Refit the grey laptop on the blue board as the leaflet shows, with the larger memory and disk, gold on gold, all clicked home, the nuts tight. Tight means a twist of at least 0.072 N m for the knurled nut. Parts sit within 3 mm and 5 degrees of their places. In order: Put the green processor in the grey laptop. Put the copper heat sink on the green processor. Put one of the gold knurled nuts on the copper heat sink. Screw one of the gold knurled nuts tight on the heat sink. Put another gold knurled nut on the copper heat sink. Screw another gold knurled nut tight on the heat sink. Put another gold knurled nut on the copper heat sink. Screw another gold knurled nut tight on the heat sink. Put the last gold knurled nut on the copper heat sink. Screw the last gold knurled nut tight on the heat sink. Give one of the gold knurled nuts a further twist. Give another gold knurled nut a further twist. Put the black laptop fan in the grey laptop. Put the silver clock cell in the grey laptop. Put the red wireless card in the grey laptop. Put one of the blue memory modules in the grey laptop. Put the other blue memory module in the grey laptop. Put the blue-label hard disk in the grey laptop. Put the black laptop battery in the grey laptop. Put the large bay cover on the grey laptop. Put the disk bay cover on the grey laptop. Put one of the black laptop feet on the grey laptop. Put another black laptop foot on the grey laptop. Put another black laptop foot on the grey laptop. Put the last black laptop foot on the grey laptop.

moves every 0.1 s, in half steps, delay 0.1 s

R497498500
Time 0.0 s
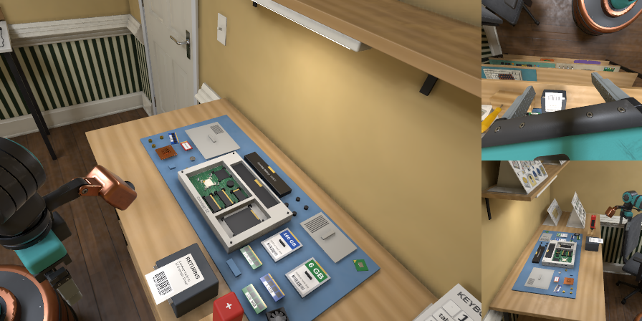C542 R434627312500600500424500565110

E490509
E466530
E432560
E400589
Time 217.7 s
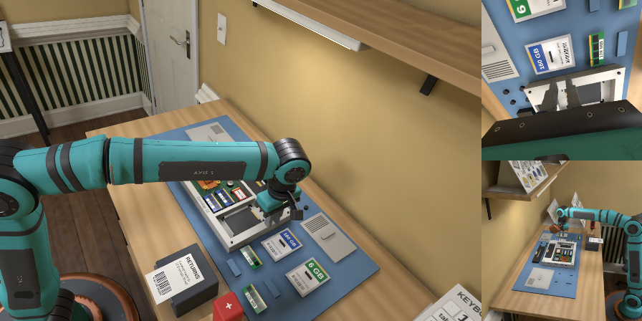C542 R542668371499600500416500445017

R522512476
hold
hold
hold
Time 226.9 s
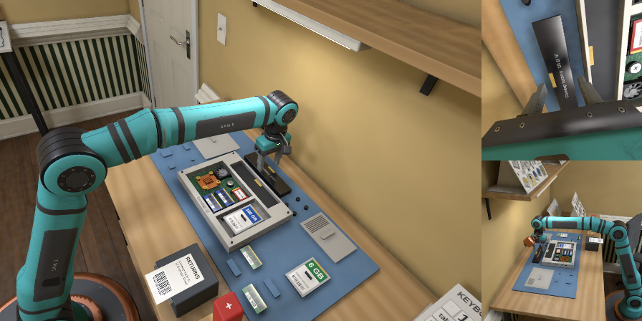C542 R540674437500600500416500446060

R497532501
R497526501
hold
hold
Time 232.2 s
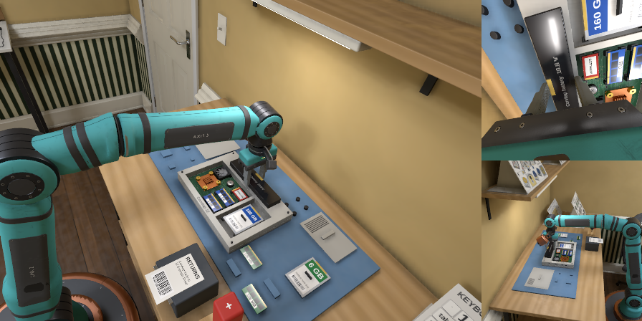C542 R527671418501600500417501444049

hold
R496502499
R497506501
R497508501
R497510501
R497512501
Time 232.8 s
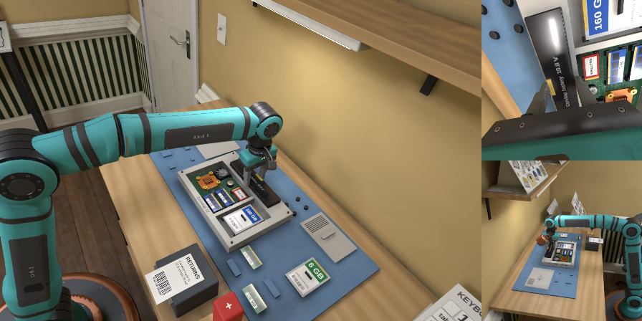C542 R527672418501600500417501444049

R497514501
R497518501
R497520501
hold
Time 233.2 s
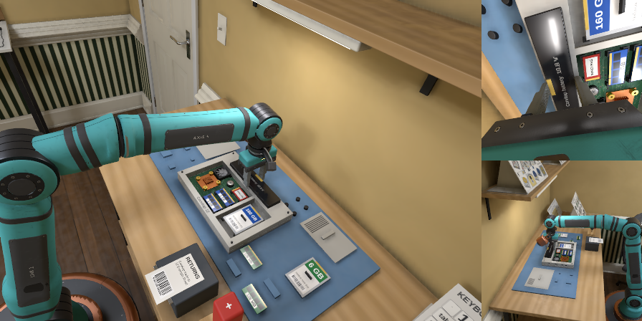C542 R527673418501600500417501444049

hold
R497504501
R497498501500500500510
R497498501500500500507
hold
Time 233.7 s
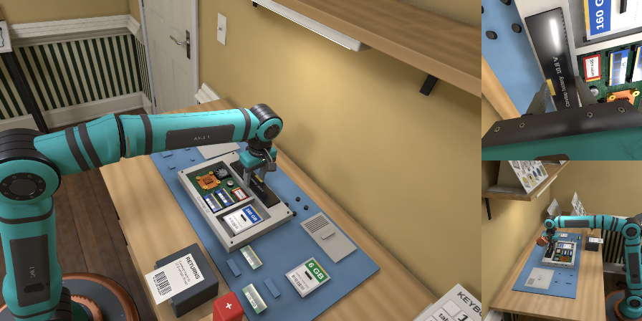C542 R527673419500600500417500444059

R496496499
hold
hold
hold
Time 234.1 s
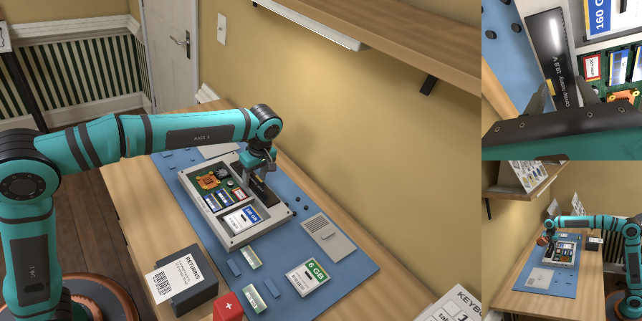C542 R527673419500600500417500444056

R498486499
R495476504500500500497
R481468525
R462466557500502500492
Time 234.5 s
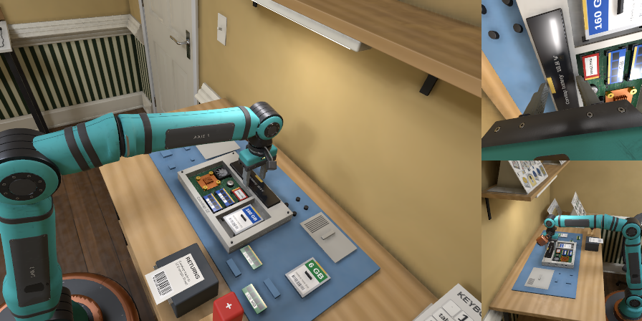C542 R526670420500600500417500444053

R443474589
R430484609500502500494
R423494620500502500500
R421498623500502500494
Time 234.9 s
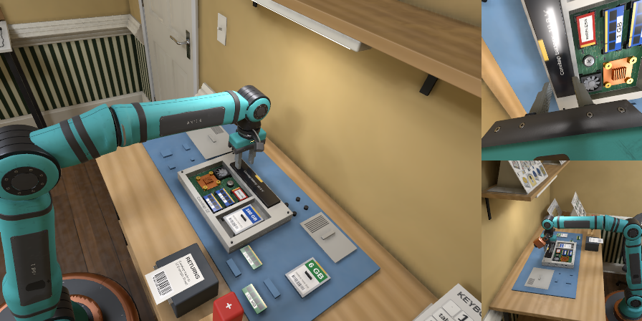C542 R516667437500600500416500445041

R420498625
R419498624502502501494
R419498624
R420500622502502501495
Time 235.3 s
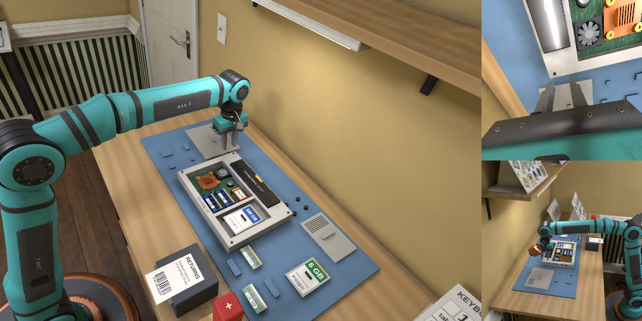C542 R502667460500600499415500447029

R427500614502502501500
R434502603
R452510576
R469516549
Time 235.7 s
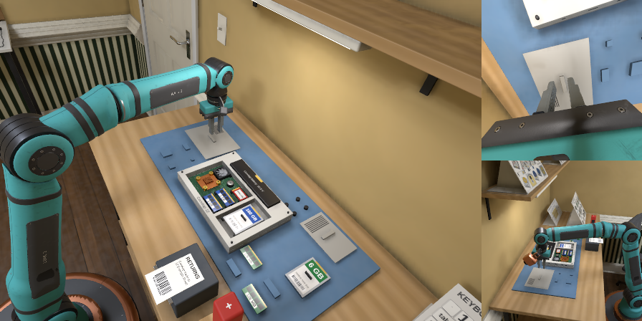C542 R490668478500600499415500447024

R486512522
R493506507
R497500501500502500500
hold
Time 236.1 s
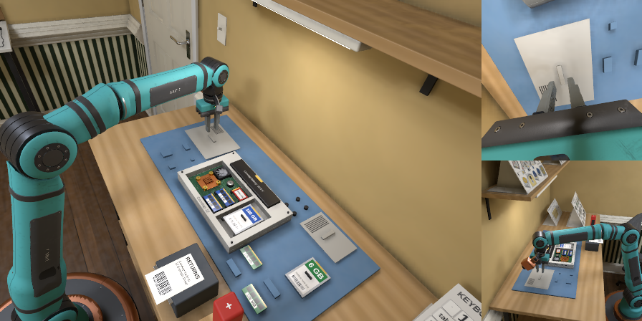C542 R488670481500600500415500448024

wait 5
R499498497
hold
R500498496
hold
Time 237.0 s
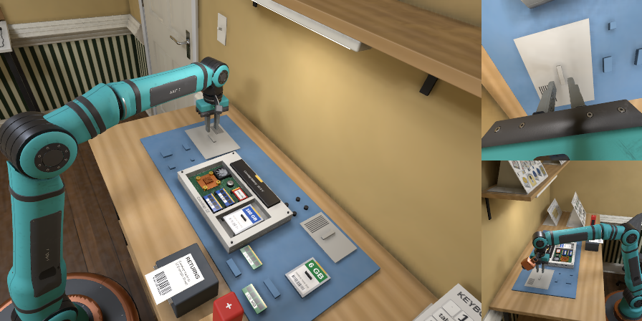C542 R488670481500600500415500448024

hold
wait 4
R499514502
R501530503
R501544503
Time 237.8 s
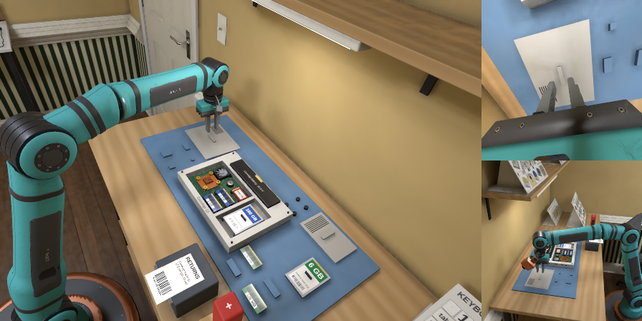C542 R488671481500600500415500448024

R500546500
R499540497
R499530497
R499518497
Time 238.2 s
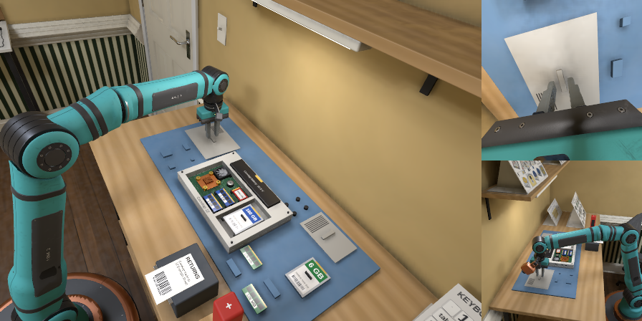C542 R489680482500600500415500448024

R498506499
hold
hold
hold
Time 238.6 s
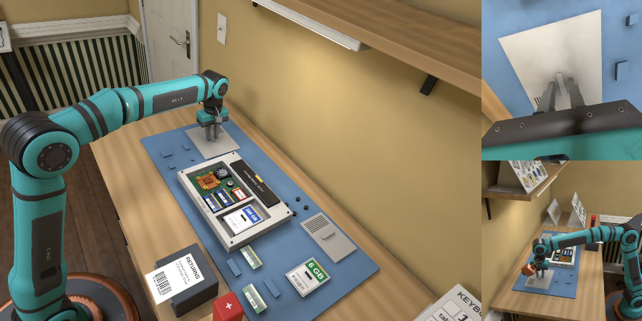C542 R489681482500600500415500448024

R498498499501500498476
hold
hold
hold
hold
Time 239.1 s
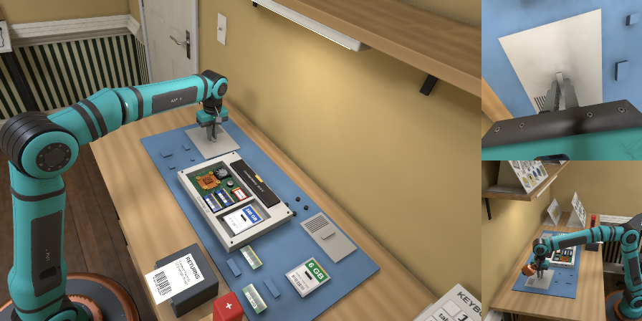C542 R488681482500600500415500448011

hold
R499480497
R499460497
R499434497
R501422491
R505430454
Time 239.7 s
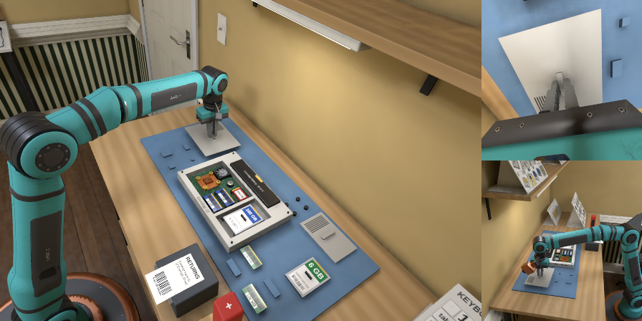C542 R489674482501600500415501448011

R512448409499498502500
R517470370
R521484351500496500500
R522494347
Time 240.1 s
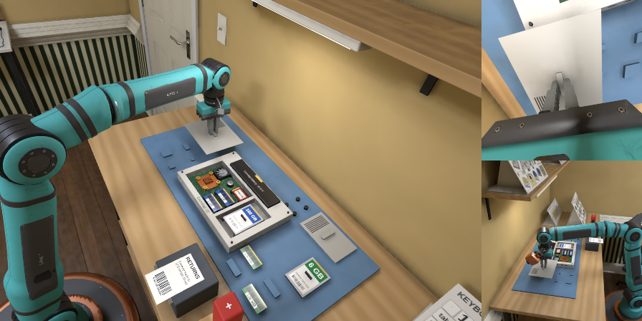C542 R491666465500600500415500447011

R522498344
R521498343498498499500
R523498344
R521498352498496499500
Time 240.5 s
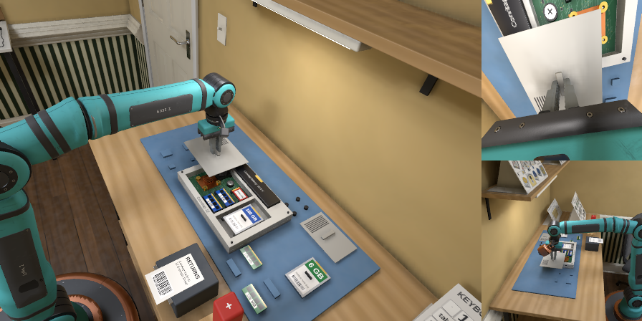C542 R495666438500600501416500446011

R517502366
R513508399
R508512433
R503512466
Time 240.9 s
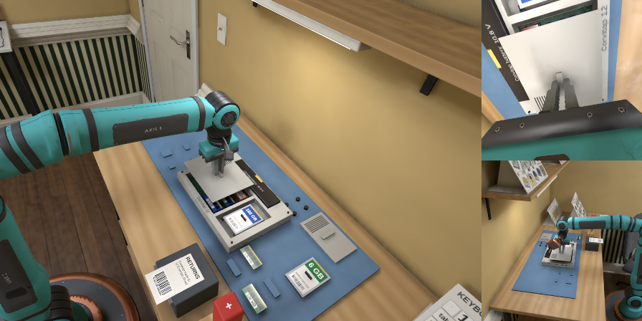C542 R498667416500600501417501444011

hold
hold
hold
hold
hold
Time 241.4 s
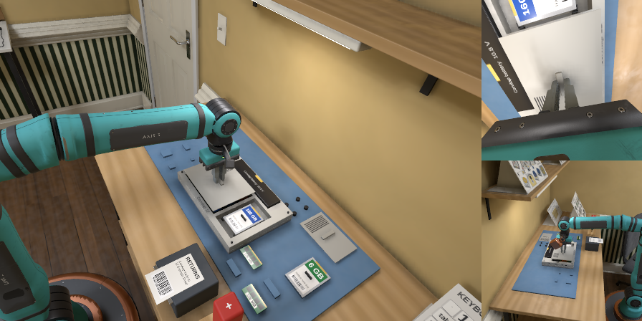C542 R499668413500600500417500444011

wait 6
R498506503504500501500
R498512506507500497500
R497516505
R496512502504500498500
R497506498
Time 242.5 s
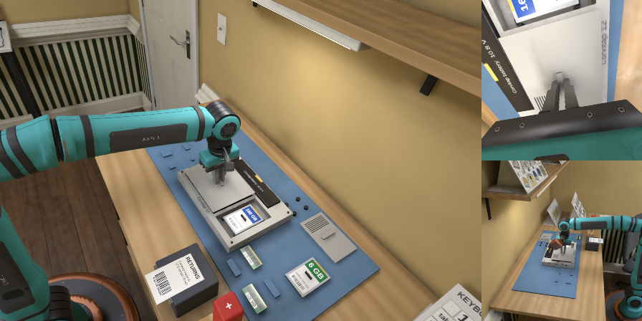C542 R499671414501600503417503445011

R497502493
hold
R497498493
R498498496498500499500
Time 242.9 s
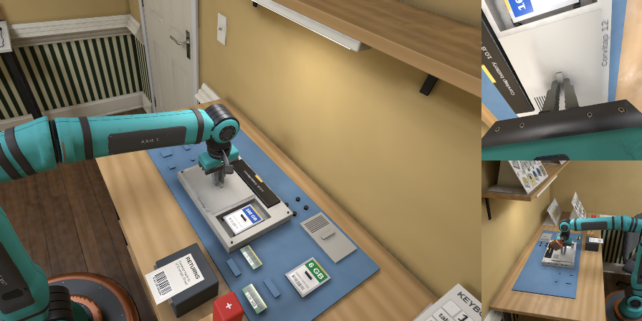C542 R498672414501600504417503445011

R498500496496500500500
R497502498494500501500
R497504498493500503500
R497506501
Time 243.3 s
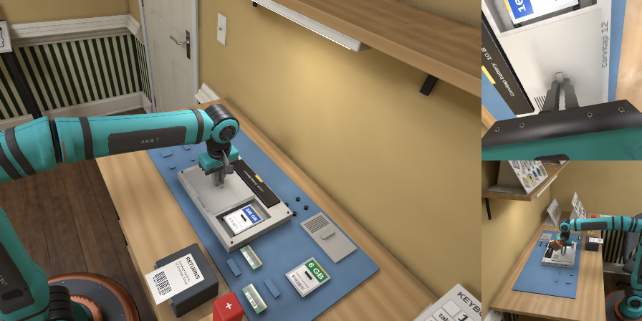C542 R499672413501600502417502444011

R497506501
R497508501
R497512501
R497516501
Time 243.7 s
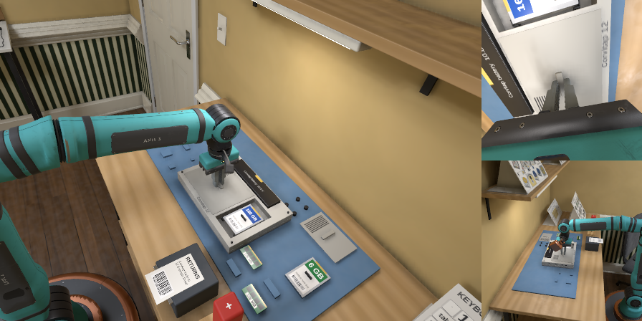C542 R499673414501600500417501444011

R497518501
R497522501
R497524501
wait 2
R497510501
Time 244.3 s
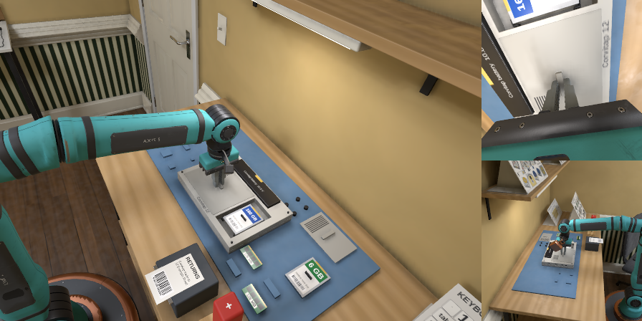C542 R499673414501600500417501444011

R497500501499500502510
R497498501
hold
R496496499
hold
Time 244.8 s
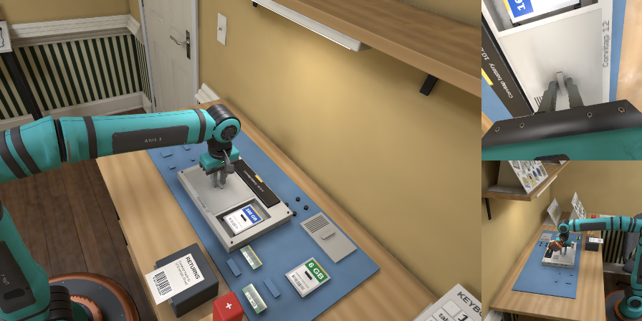C542 R499673414500600500417500444021

hold
hold
R498488499
R502480497500504500500
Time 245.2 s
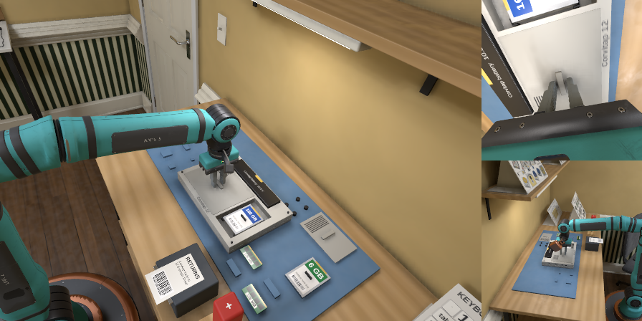C542 R498673414500600500417500444021

R527470485500516500500
R559468472500534500500
R597474455500552500500
R622486444500566500500
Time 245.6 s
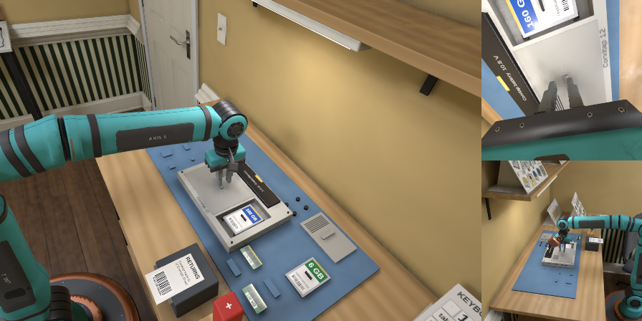C542 R508668410500600500408500460021

R635494437500574500500
R638498436500576500500
R638498436500576498500
R638498437498576498500
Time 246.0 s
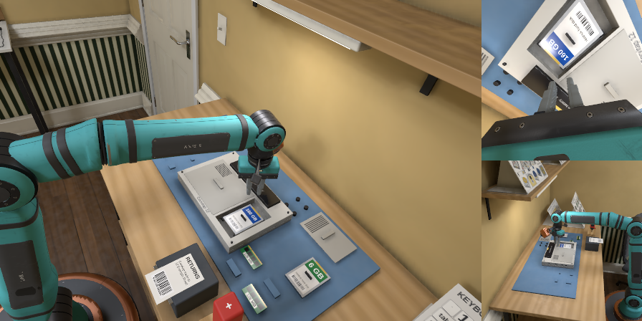C542 R532667399499600501400499505021

R639498436498576498500
R639498435498576498500
R640498436499576498500
R636498437499576498500
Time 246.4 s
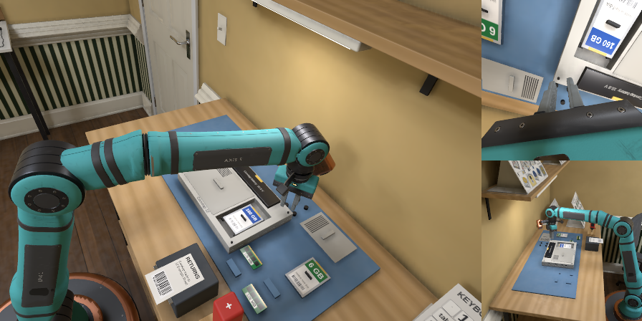C542 R557667387499600501413499550021

R630498441499572498500
R615500446499564498503
R586508460499548499500
R555516474498530499500
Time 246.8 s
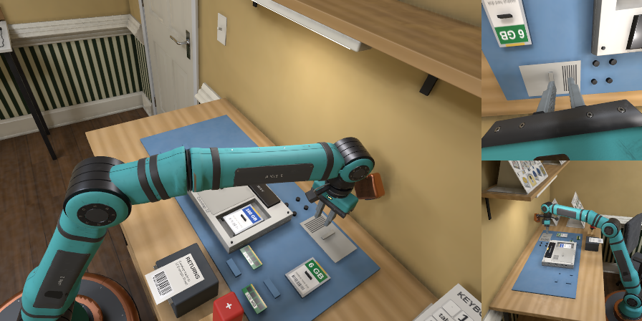C542 R579668378499600501440499580024

R524512488498514499500
hold
R498498499
hold
hold
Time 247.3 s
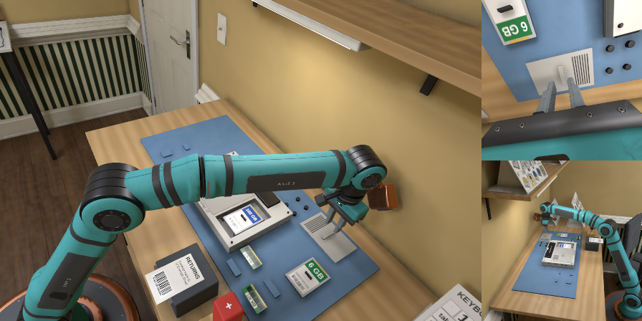C542 R582670376500600500445500584024

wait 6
R496494499
hold
hold
hold
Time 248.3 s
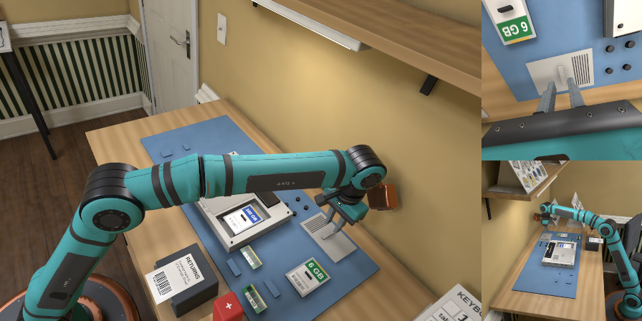C542 R582670376500600500445500584024

hold
R497514501
R498530503
R498544503
R499546502
R496540499
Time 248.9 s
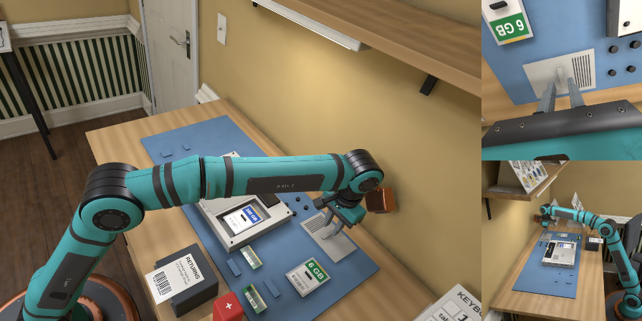C542 R582676377500600500445500584024

R497530501
R496516499
hold
hold
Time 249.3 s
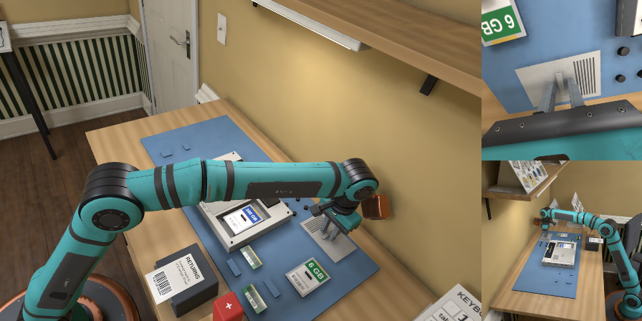C542 R582681377500600500445500584024

hold
R497496501500502500476
hold
hold
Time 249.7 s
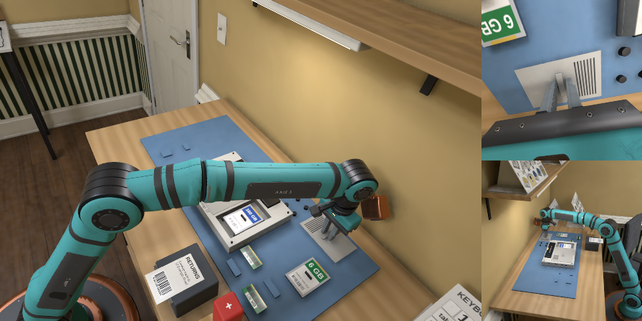C542 R582681377500600500446500584011

R498496499
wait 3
R497478501
R497460501
R497434501
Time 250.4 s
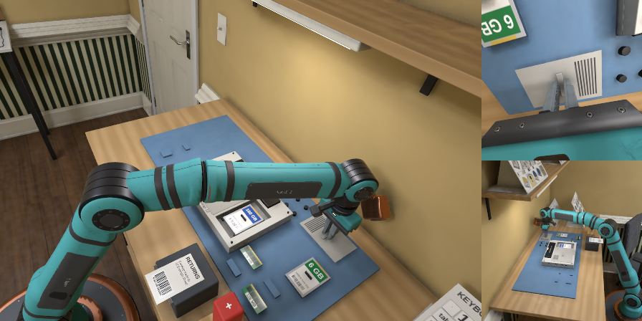C542 R582680377500600500446500584011

R490424501500504500500
R455430504500530500500
R412448508500558500500
R376468511500582500500
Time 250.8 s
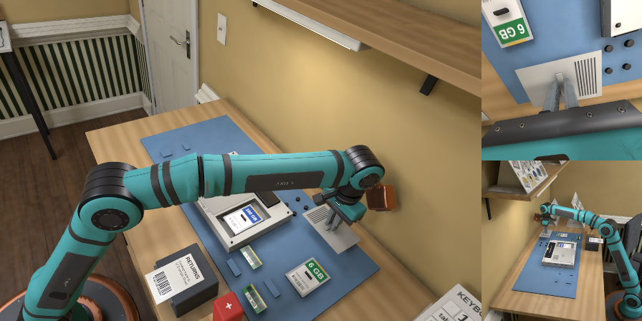C542 R578668377499600500455500589011

R360482515498594499500
R358494517500598500500
R357498516500600500500
R356498514500600500500
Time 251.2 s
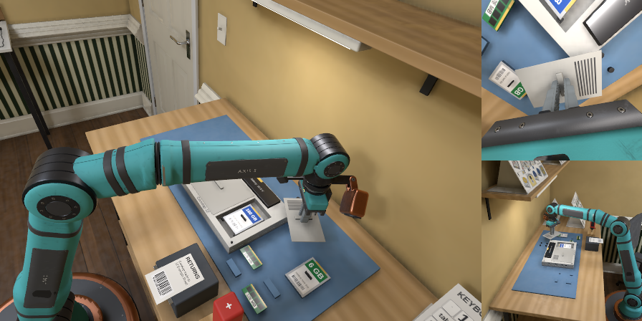C542 R554666380500600500511500599011

R356496515500600500500
R362496514501594502500
R374498512501586502500
R404506510500566503500
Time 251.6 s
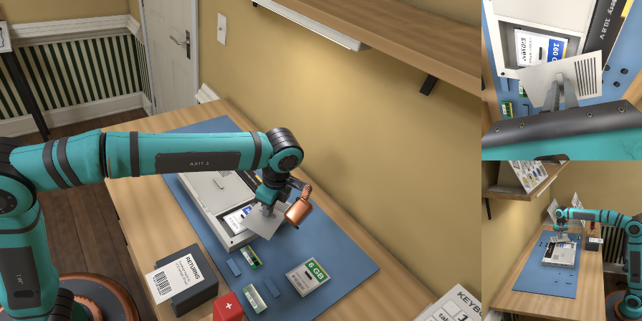C542 R529666382501600500565499576011

R436512507499544501500
R468512505499522502500
hold
hold
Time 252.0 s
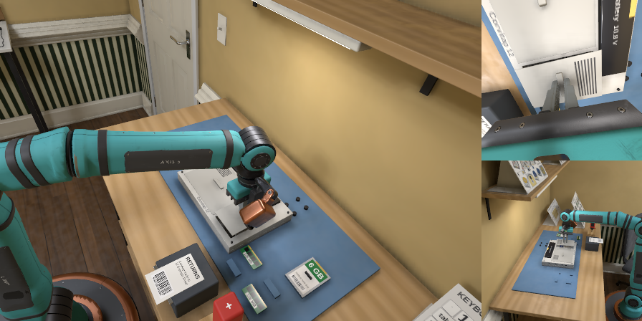C542 R519668384500600500583500556011

hold
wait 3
R497506498496500499500
R496514495491500499500
R496516495491500499500
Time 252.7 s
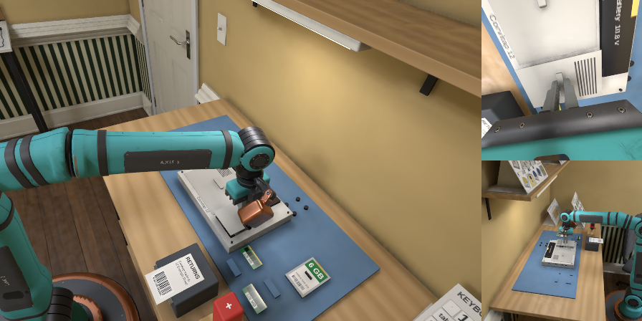C542 R519669383500600498583501556011

R497512498
R497506501
R498502503
R499500506
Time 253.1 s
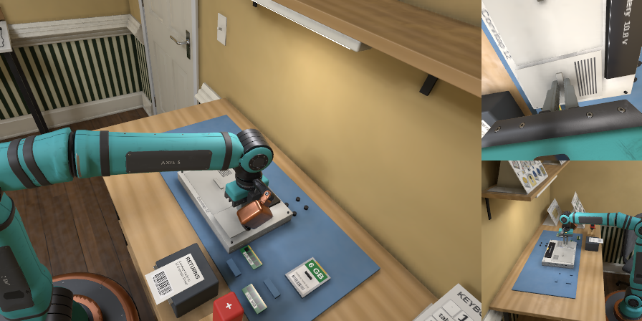C542 R519671383500600495583502556011

R499498506
R500498504503500502500
R499500502507500504500
R497502501508500502500
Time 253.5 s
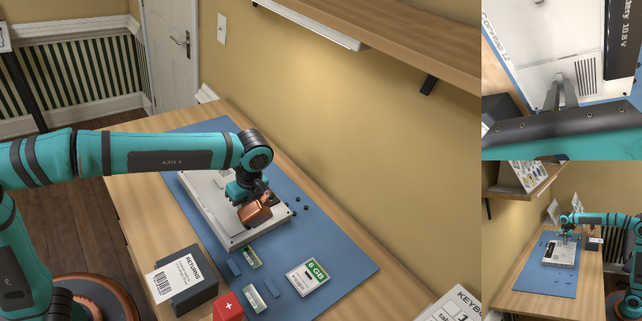C542 R519672384500600496583503556011

R497502501508500498500
R497504498
R497506498
R497508498
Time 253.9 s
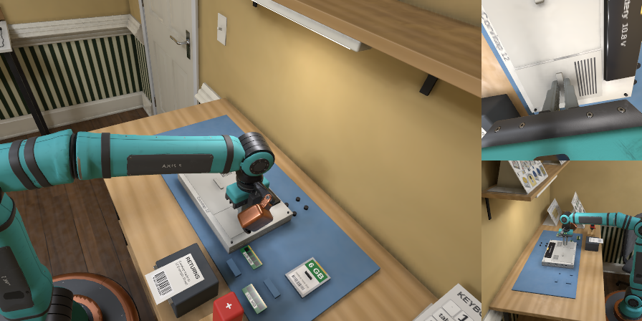C542 R519673384500600500583500556011

R497510498
R498514499
R497518501
R497522501
R497524501
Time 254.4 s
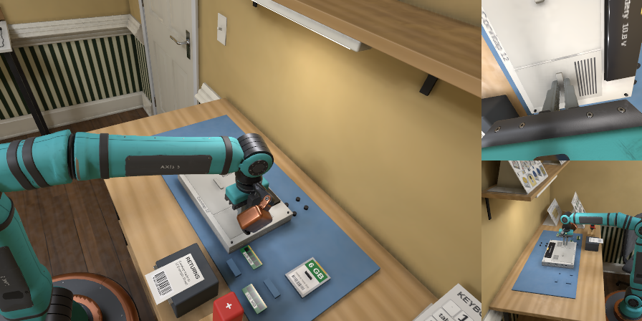C542 R519673384500600500583500556011

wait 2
R497510501
R497498501500500500510
R497496501
hold
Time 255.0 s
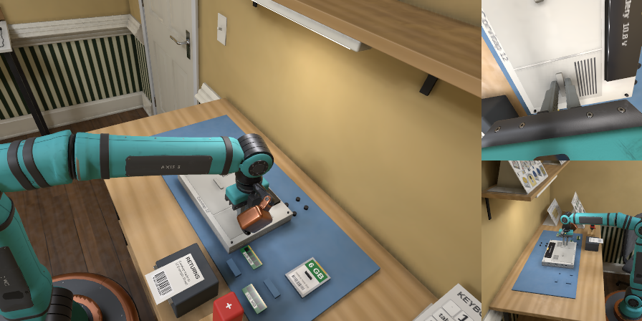C542 R519673384500600500583500556021

hold
hold
R497496498
hold
hold
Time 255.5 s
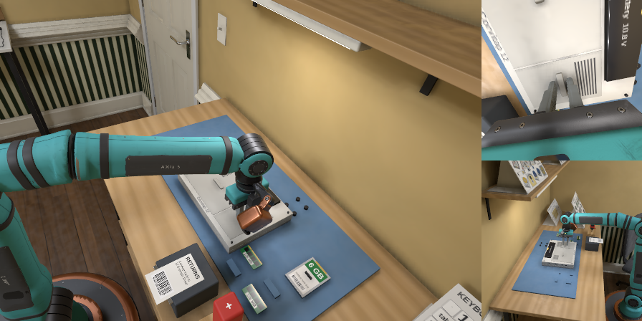C542 R519673384500600500583500556021

hold
R497488501
R501480503500504500500
R522470515500524500500
